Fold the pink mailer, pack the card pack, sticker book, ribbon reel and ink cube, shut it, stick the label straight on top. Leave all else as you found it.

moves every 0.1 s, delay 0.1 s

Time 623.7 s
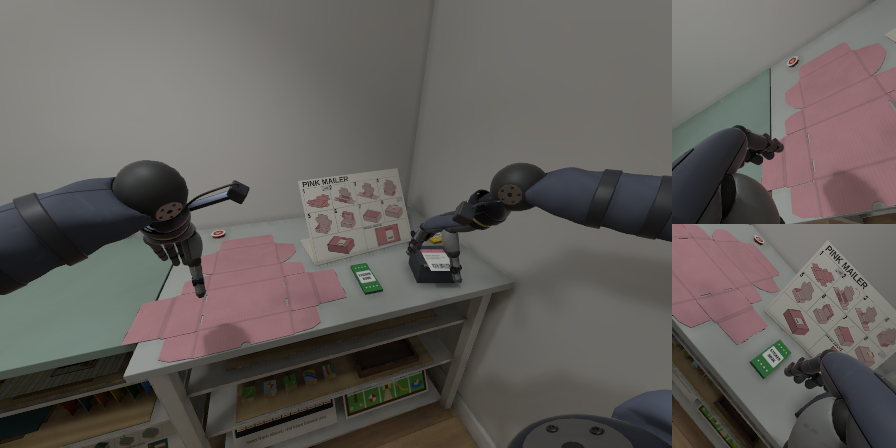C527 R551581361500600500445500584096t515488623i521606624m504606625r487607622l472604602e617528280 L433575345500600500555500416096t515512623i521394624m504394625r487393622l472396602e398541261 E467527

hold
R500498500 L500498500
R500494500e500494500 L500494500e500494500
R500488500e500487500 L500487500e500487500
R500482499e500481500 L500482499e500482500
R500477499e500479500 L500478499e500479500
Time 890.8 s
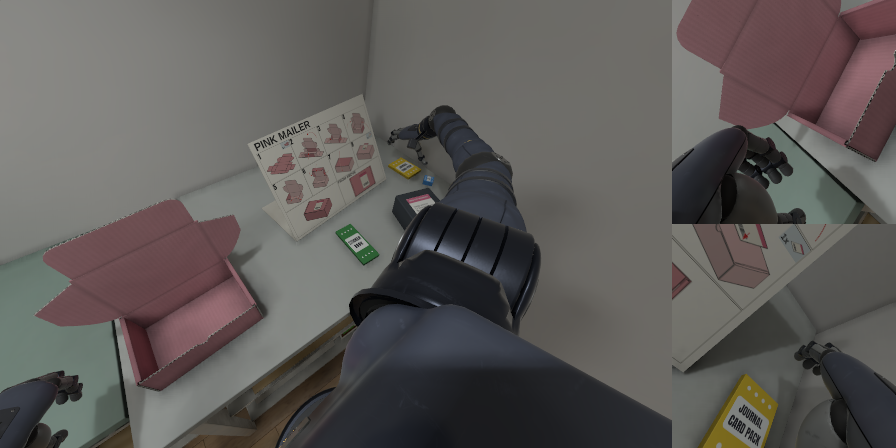C550 R565636448519596520436497577096t514465608i521628608m504627611r488626608l470621588e570578344 L396620256473596501526509404034t515478624i521429625m504429626r488429621l473426609e413613162 E445550

Rm500503497r500505496l499504495
R500500500501500499500t500503503i500497503m500495504r500496504l501496505
R501500500505501495500t500511509i500489510m500488510r500488510
R501500500509501490500t500512509i500489510m500488510r500488509l501495505
R501501499510500488500t500511507i500491506m500495504r500494504l500495504
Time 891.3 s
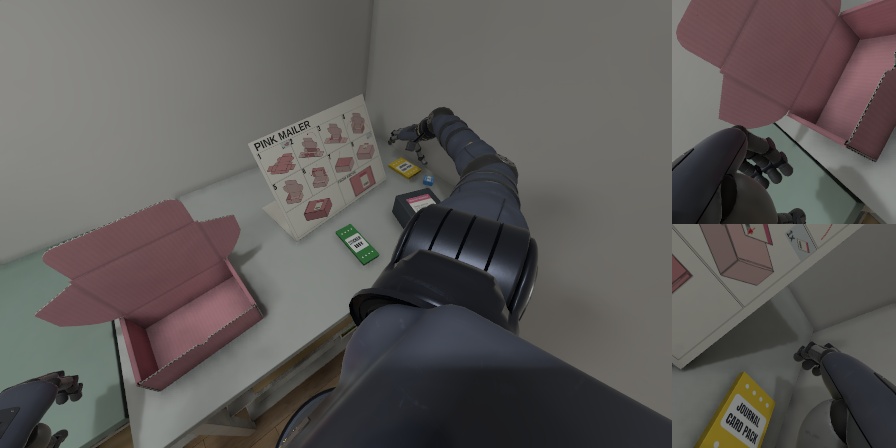C550 R565636448525594524437497577096t515470613i521623614m504622616r488621613l472616593e572578342 L396620256473596501526509404034t515478624i521429625m504429626r488429621l473426609e413613161 E445550

R500500500510500489500t500504503i500497501m500499500r500497502
R500500500507500494500t500500499i500495502m500497501
Rt500494496i500498502m500497502
R500500500t500499500
Rt500506503
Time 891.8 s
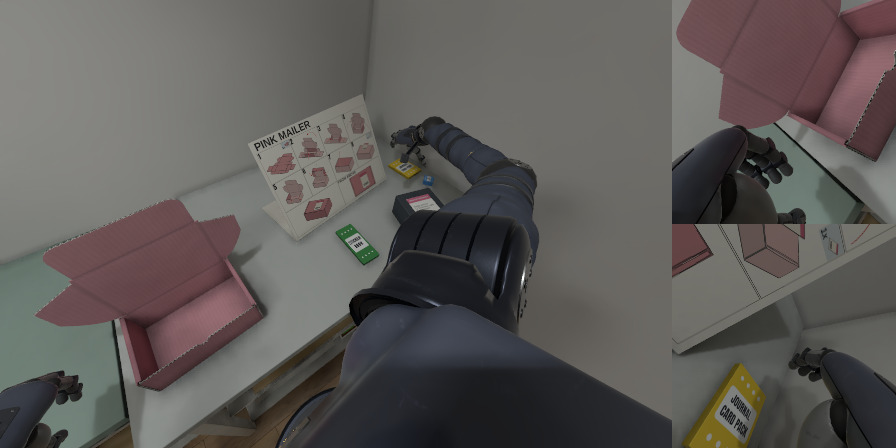C550 R566636449536587535436495577096t515474615i521615619m504616620r488616616l472610598e578578338 L396620256473596501526509404034t515478624i521429625m504429626r488429621l473426609e413613162 E445550

Rt501516506i500493502m500496501
Rt500501500i500500499m500499500
R500499500500500499500t500497499i500502499m500501500
hold
R500499499m500501500
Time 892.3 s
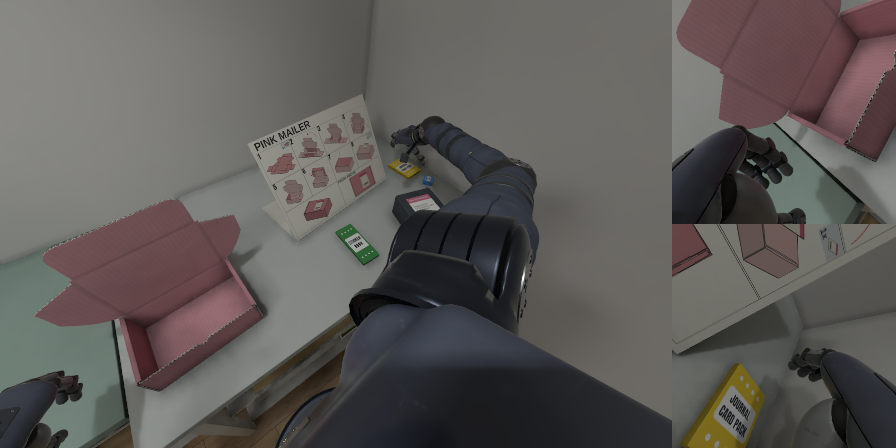C550 R566636449536586535436496577096t515480618i521615619m504615620r488616616l472610598e578578338 L396620256473596501526509404034t515478624i521429625m504429626r488429621l473426609e413613162 E445550

hold
hold
R500500500
R500511500
R500530500
R501538500
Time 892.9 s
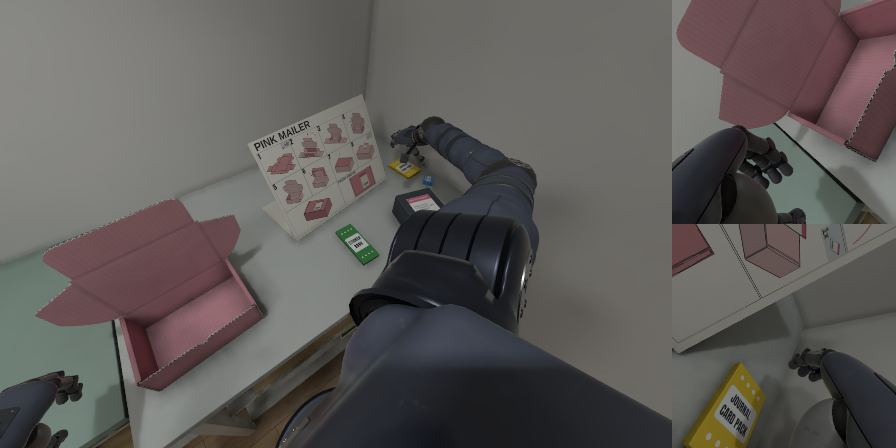C550 R566637449536586535436496577096t515479618i521615619m504615620r488616616l472610598e577579338 L396620256473596501526509404034t515478624i521429625m504429626r488429621l473426609e413613162 E445550

R500532500
R499520500
R500508499
hold
hold
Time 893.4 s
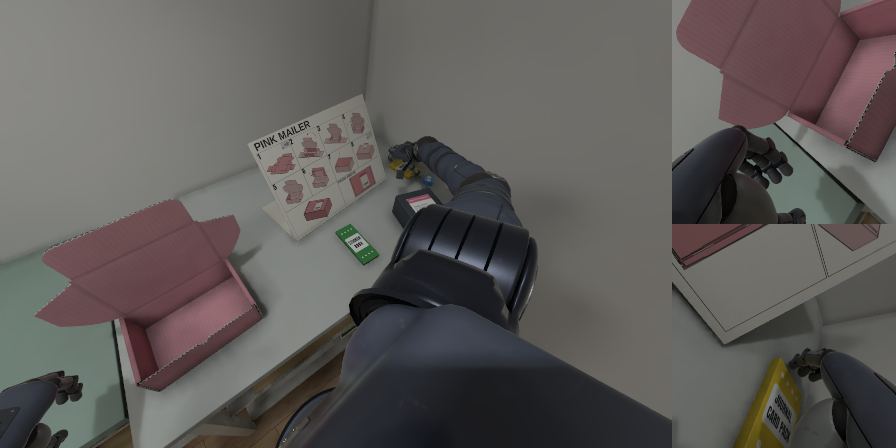C550 R566651449536586535436496577096t515479618i521615619m504615620r488616616l472610598e571586339 L396620256473596501526509404034t515478624i521429625m504429626r488429621l473426609e413613161 E445550

R500500500t500508505i500492505m500491505r500492505l500491506
Rt500512506i500488506m500488505r500488505
Rt500513505i500486505m500488504r500487504
Rt500506502i500494502m501500500r500494501l500499500
Rt501510502m500501499
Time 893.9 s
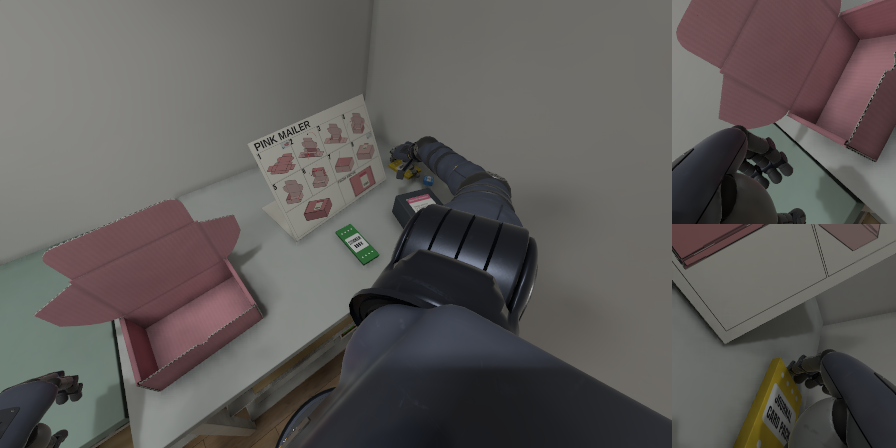C550 R566651448537586535436496577096t514488623i521605624m504604625r488605621l472601604e571586339 L396620256473596501526509404034t515478624i521429625m504429626r488429621l473426609e413613162 E445550

Rt501523504i499491503m500498500
Rt502535503i499482504m500492501
Ri499479505
Rt502535502i499472505m500487501r500496500l499500500
Ri499471505r500494500l499499501
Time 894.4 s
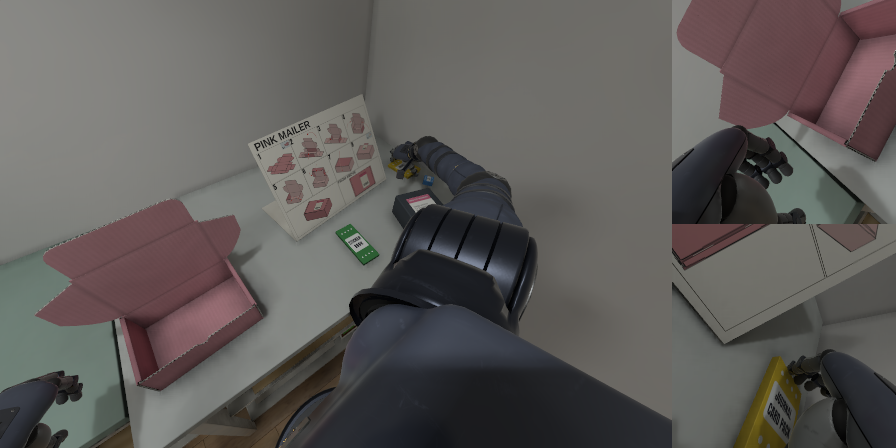C550 R566651449536586535436496577094t514496625i521607624m504603625r488603621l473598605e571586339 L396620256473596502526509404034t515478624i521429625m504429626r488429621l473426609e413613162 E445550

Ri499469505
Ri499470505m501491501
hold
R501499499
R501492499
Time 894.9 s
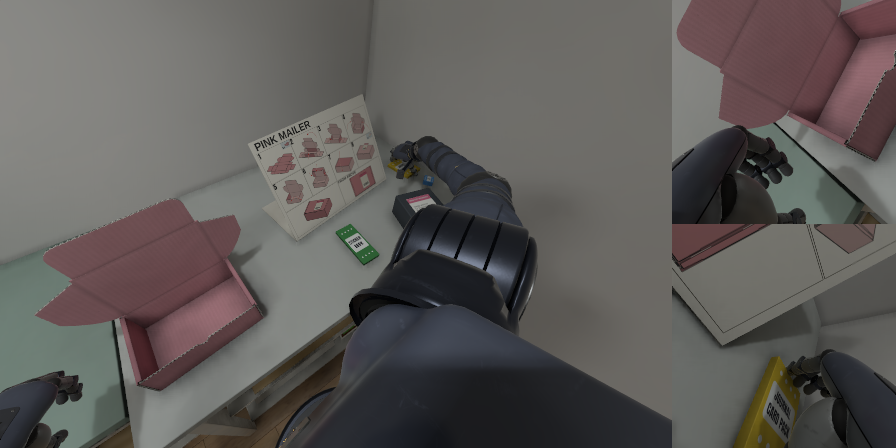C550 R566651449536586536436495577093t514495625i521606624m504600625r488597621l472597606e571586339 L396620256473596501526509404034t515478624i521429625m504429626r488429621l473426609e413613162 E445550

R502478499
R503459496
R503449491
R504448486499499500500
R510457478499498501500
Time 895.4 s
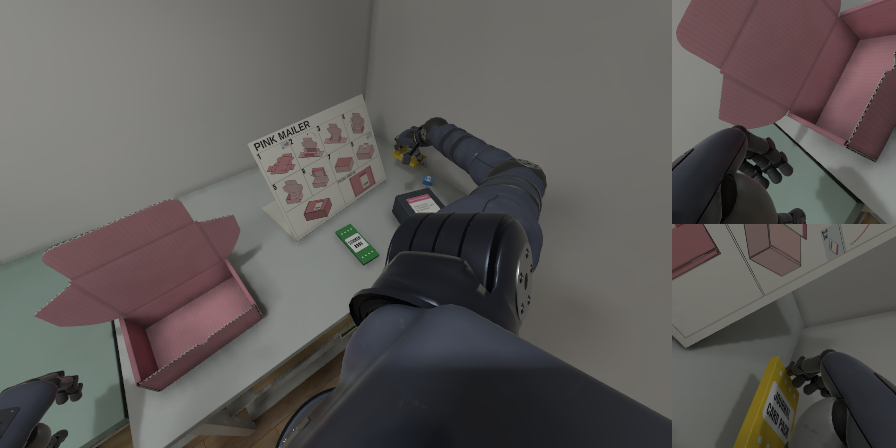C550 R567633446536586535436496577093t514495625i522606624m504600626r488597621l472597606e580577336 L396620256473596501526509404034t515478624i521429625m504429626r488429621l473426609e413613162 E445550

R518469468500498501500
R523482458500497500500e522525457
R522493452500496499500e518529453
R510500451500495500500e512530453
R492501452499492500500e508525459
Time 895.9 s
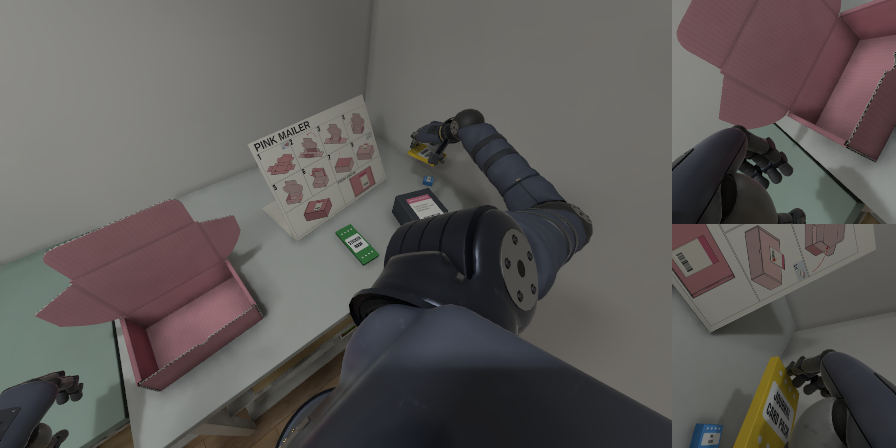C550 R576621425534586538431496572093t514495625i522606624m504600626r488597621l472597606e592584317 L396620256473596501526509404034t515478624i521429625m504429626r488429621l473426609e413613162 E445550

R475500456499489500500e506516466
R465500461499488500500e504511473
R461500464499488500500e496518478
R459501464499488500500e494519481
R458500465500488501500t503534502i498471504m500493500e498511482
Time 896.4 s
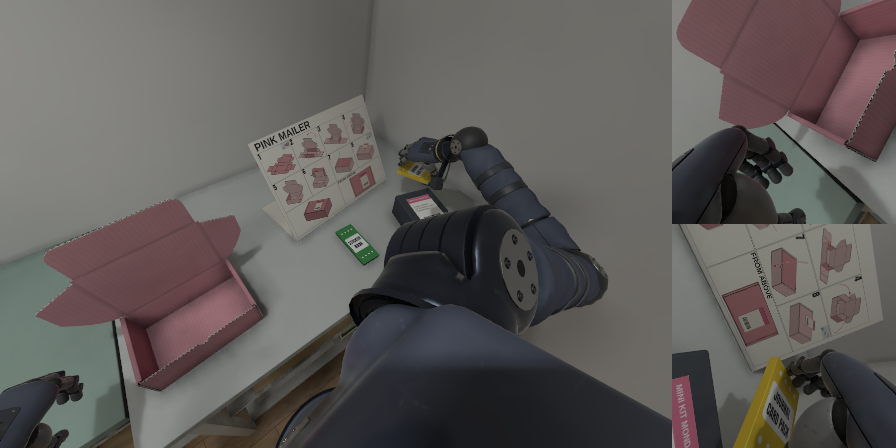C550 R560621404526586543418496557093t514495625i522606624m504600626r488597621l472597606e595595299 L396620256473596501526509404034t515478624i521429625m504429626r488429621l473426609e413614162 E445550

R458500465500488501500
R459500465499488501500
R459500465499488501500
R459500465499488501500
R459499465499488500500
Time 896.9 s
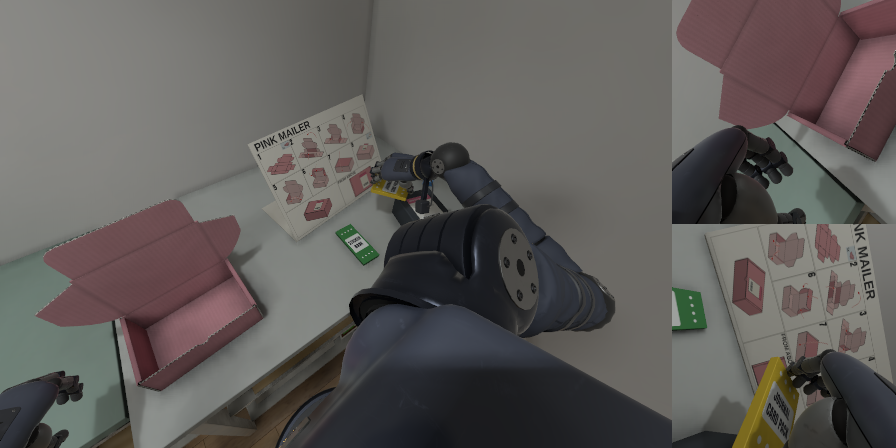C550 R538621385516586548408496538093t515494625i521605624m504599626r488597621l472597606e594598291 L396620256473596501526509404034t515478624i521429625m504429626r488429621l473426609e413614161 E445550

R461499466498487501500
R464499469497486503500
R466499471495485504500
R467498472493484504500
R467498473492484504500
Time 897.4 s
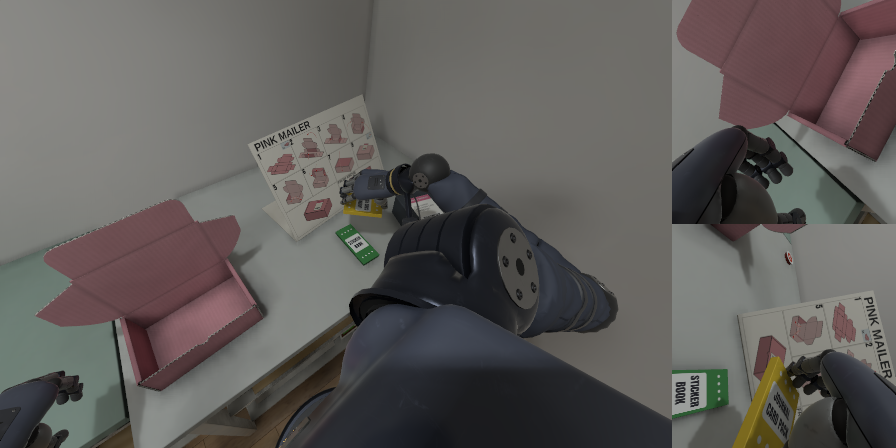C550 R517620367500589545401494513093t515494625i521605624m504599626r488597621l472597606e595598290 L396620256473596501526509404034t515478624i521429625m504429626r488429621l473426609e413614162 E445550

R466499472492483504500
R464498471492483504500
R463498470493483503500
R462498469493484502500
R461498468493484501500t501534502i499471504
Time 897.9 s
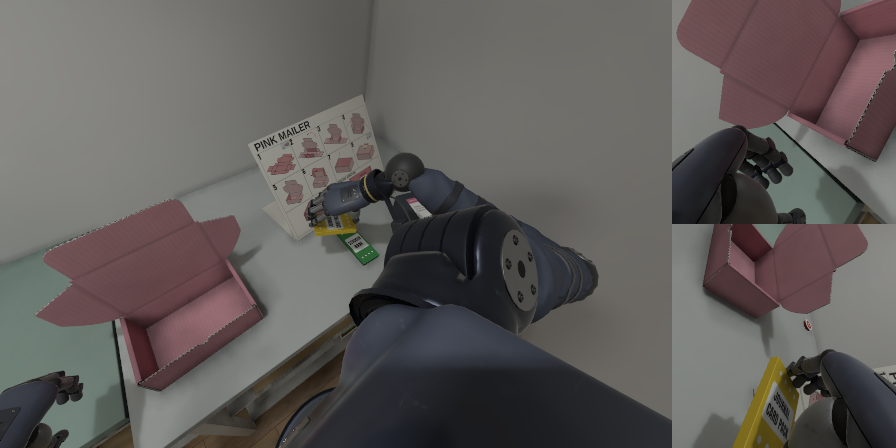C550 R497619351483594530402488483093t515494625i521605624m504599626r488597621l472597606e593596301 L396620256473596501526509404034t515478624i521429625m504429626r488429621l473426609e413614161 E445550

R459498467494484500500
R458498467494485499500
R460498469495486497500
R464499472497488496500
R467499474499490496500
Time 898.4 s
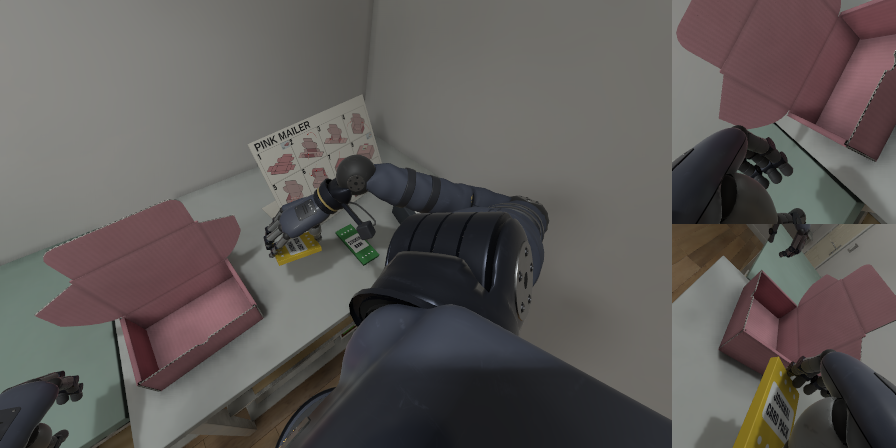C550 R475619332480597514410488457093t514494625i521605624m504599625r488597621l472597606e583589326 L396620256473596501526509404034t515478624i521429625m504429626r488429621l473426609e413614161 E445550

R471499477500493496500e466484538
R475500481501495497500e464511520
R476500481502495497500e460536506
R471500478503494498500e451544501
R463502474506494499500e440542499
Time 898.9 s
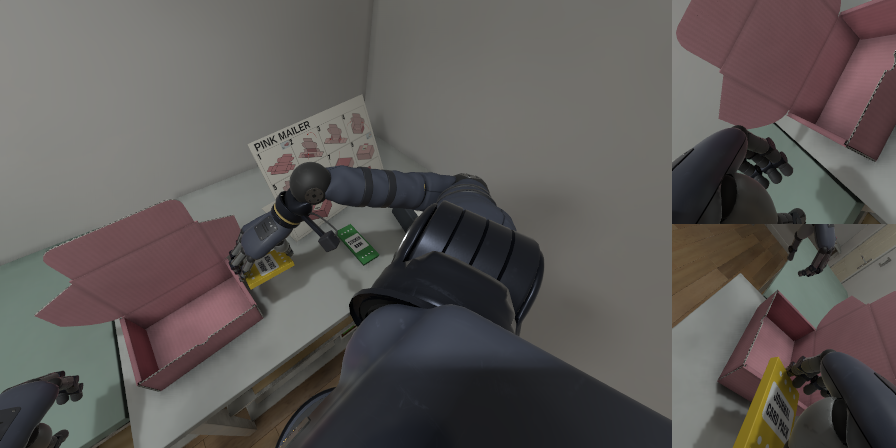C550 R460619320487598514416496446090t514496625i521603625m504599626r488597621l472597606e564590342 L396620256473596501526509404034t515478624i521429625m504429626r488429621l473426609e413614161 E445550

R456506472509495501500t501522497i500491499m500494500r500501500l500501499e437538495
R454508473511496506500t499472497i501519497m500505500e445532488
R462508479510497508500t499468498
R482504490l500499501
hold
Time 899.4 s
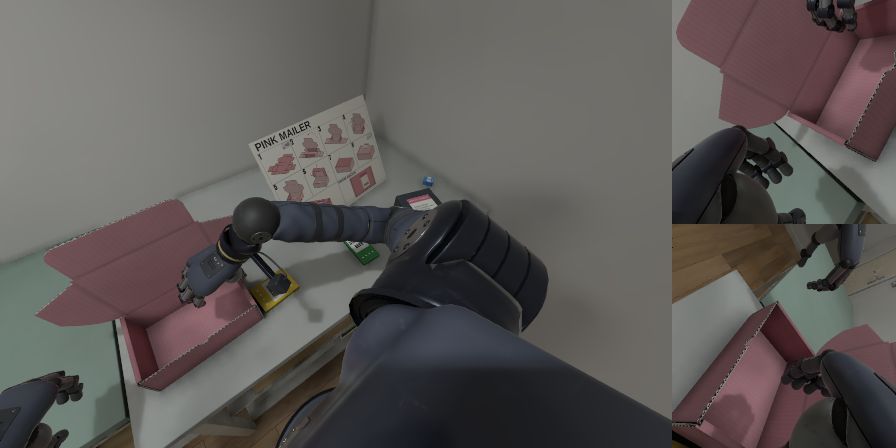C550 R439623308479594529420501439080t515501625i521596626m504597626r488598621l472598605e535608338 L397620256473596501526509404034t515478624i521429625m504429626r488429621l473426609e414614162 E445550

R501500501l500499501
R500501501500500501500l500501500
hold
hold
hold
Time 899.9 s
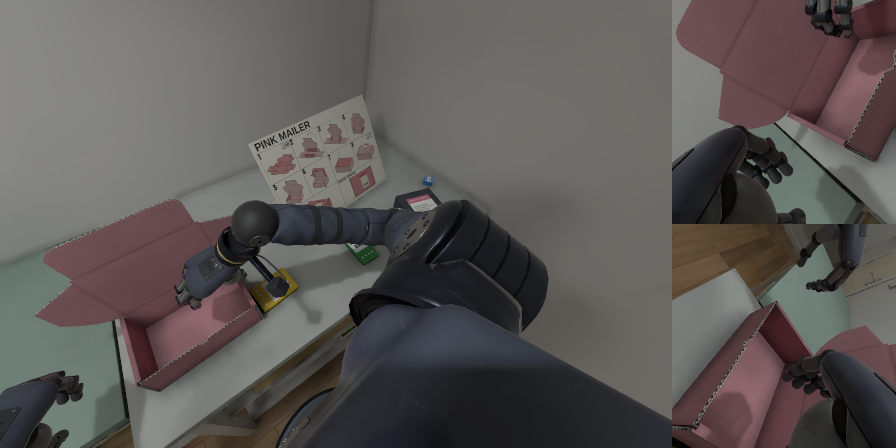C550 R439623308478593529420500439086t515496624i521597625m504598626r488598621l473597606e534609338 L396620256473596501526509404034t515478624i521429625m504429626r488429621l473426609e414614162 E445550

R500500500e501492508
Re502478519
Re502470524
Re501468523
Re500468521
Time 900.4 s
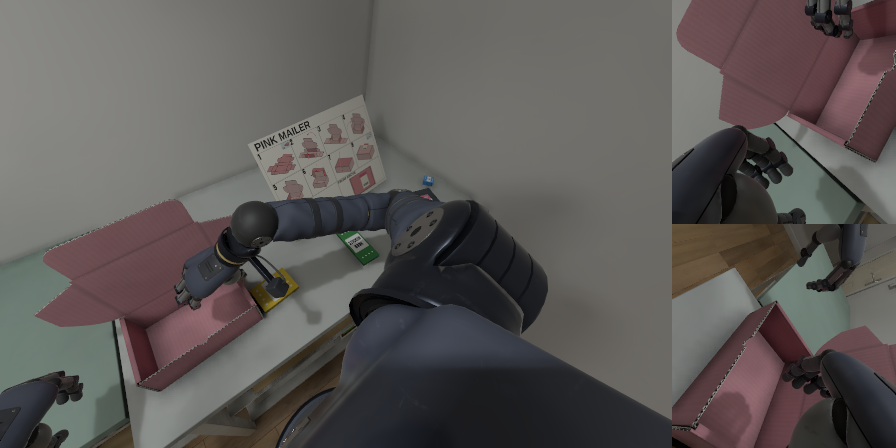C550 R439623308478593529420500440086t515496624i521597625m504598626r488598621l473597606e534601344 L396620256473596501526509404034t515478624i521429625m504429626r488429621l473426609e414613161 E445550

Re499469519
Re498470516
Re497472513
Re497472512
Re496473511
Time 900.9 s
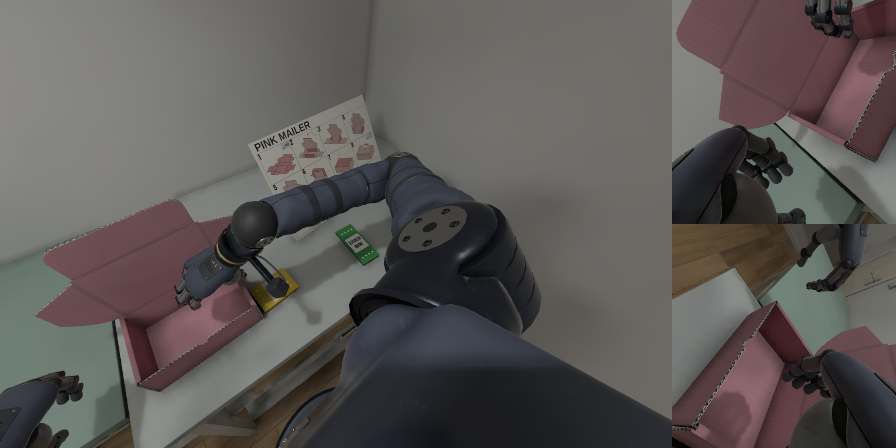C550 R439623308478593529420500440086t515496624i521597625m504598626r488598621l473597606e533585354 L396620256473596501526509404034t515478624i521429625m504429626r488429621l473426609e414614161 E445550

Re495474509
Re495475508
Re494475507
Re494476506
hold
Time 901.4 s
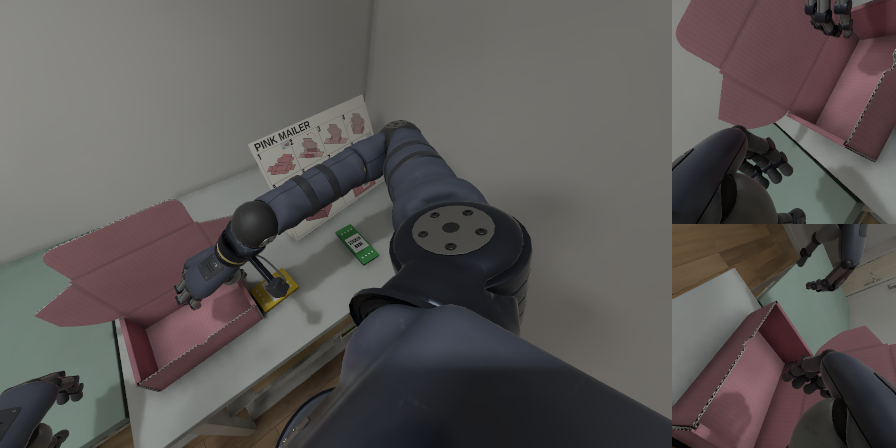C550 R439623308478593529420500439086t515496624i521597625m504598626r488598621l473597606e530571359 L396620256473596501526509404034t515478624i521429625m504429626r488429621l473426609e414614161 E445550

hold
hold
R505498502499508499500t500498500i500502500m500502500r500502500l499503499
R509497504498515499500t500495500i500505500m500504500r500505500l499505498
R510496504497518498500i500503500
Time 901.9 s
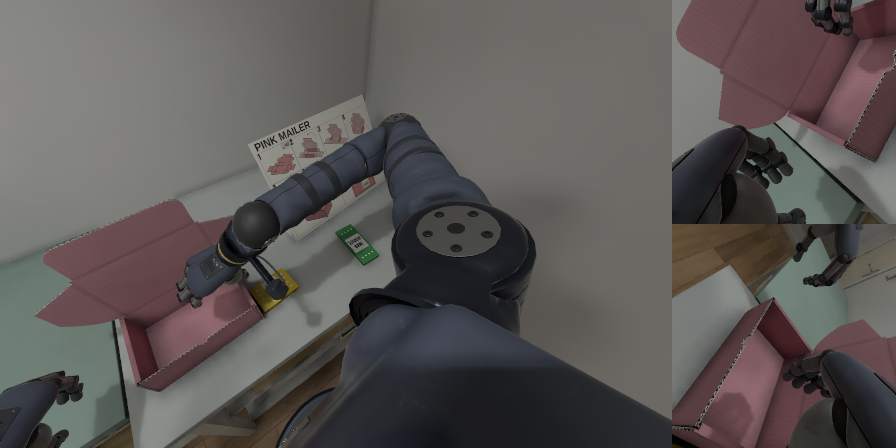C550 R441622309482594529414500449092t515493624i521601625m504600626r488600621l472600605e531568359 L396620256473596501526509404034t515478624i521429625m504429626r488429621l473426609e414614161 E445550

R510497504497518496500i500502500l500502499
R509497505497517494500
R508497505497516493500
R507498504498516493500
R507499504499517492500e486499501
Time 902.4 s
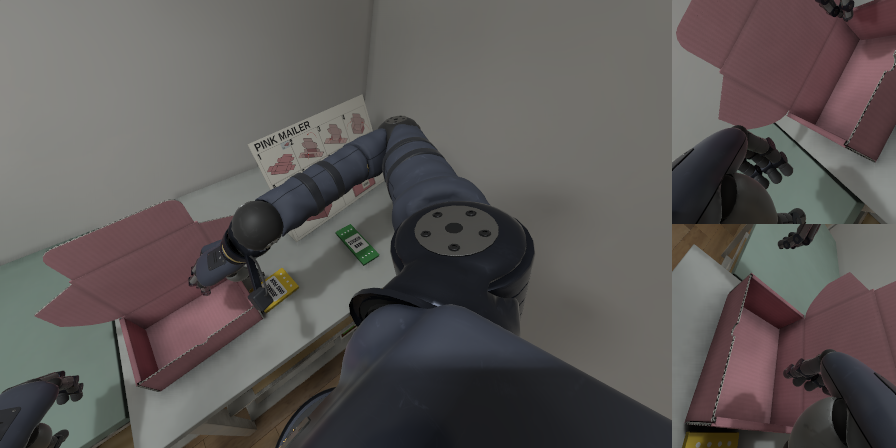C550 R446621312501596527403507479096t515491624i521603625m504602626r488603621l472601604e529569359 L396620256473596501526509404034t515478624i521429625m504429626r488429621l473426609e414614161 E445550

R506499504499517492500m500501500e483497500
R505499504500516492500
R506500504502516493500
R506500504503517493500
R505501504504517494500
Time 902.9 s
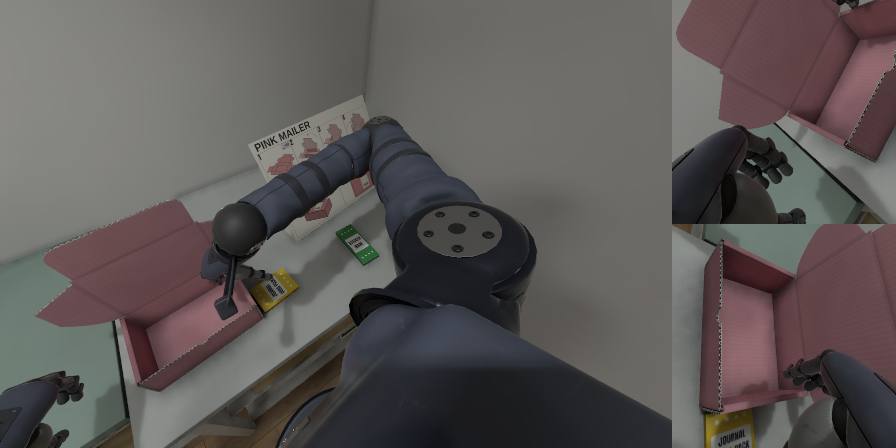C550 R450621314521595524402520507096t515491624i521603625m504603626r488603621l472602604e522569359 L396621256473596501526509404034t515478624i521429625m504429626r488429621l473426609e414614161 E445550

R505501505504517495500
R506502505505517497500
R507503505506517499500
R507504505506517501500
R507505506506516502500
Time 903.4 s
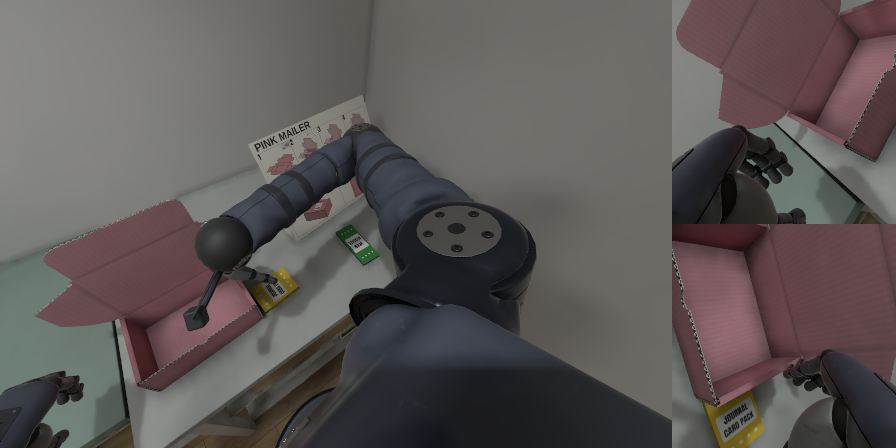C550 R454622317534591523411523540096t515491624i521603625m504603626r488603621l472602604e513571357 L396621256473596501526509404034t515478624i521429625m504429626r488429621l473426609e414614161 E445550

R507506507506516505500e497505498
R508507508506515507500
R509509508505515509500
R509514508504514510500
R508524508502512512500
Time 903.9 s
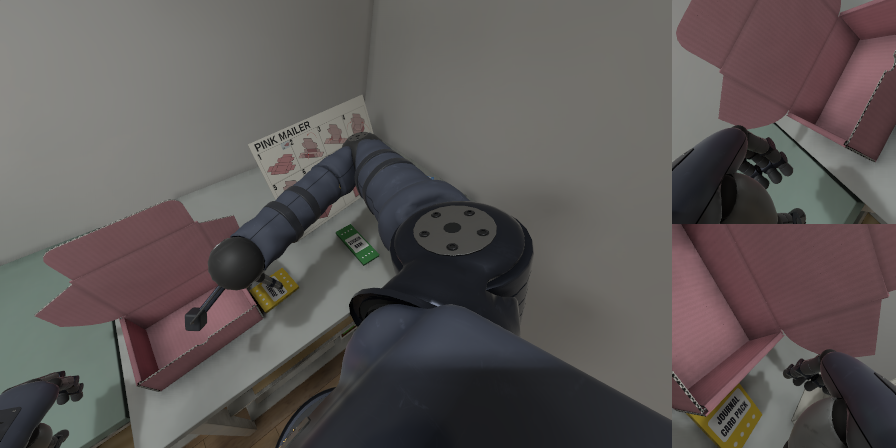C550 R458626321529593522426507566096t515491624i521603625m504603626r488603621l472602604e513575356 L396621256473596501526509404034t515478624i521429625m504429626r488429621l473426609e414614161 E445550

R508532507501509512500
R506523505500504507500
R502508501500501503500
hold
hold
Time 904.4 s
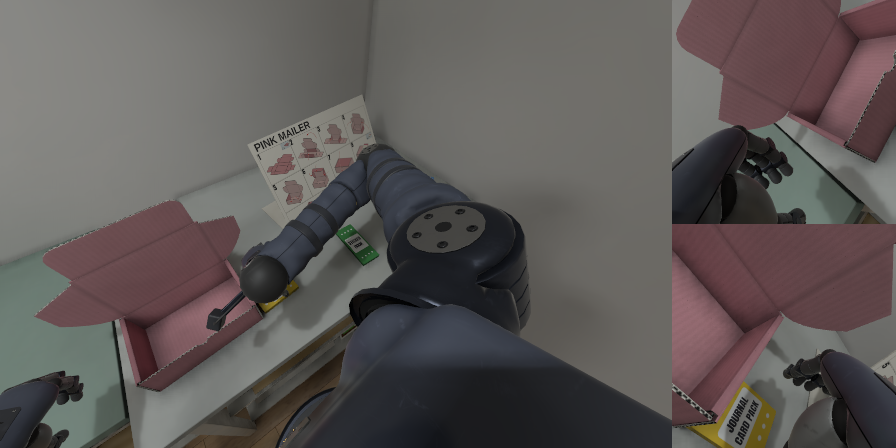C550 R460636323518596520433497574096t515491624i521603625m504603626r488603621l472602604e521581355 L396620256473596501526509404034t515478624i521429625m504429626r488429621l473426609e413614161 E445550

hold
hold
Re495493502
Re490484505
Re488480505
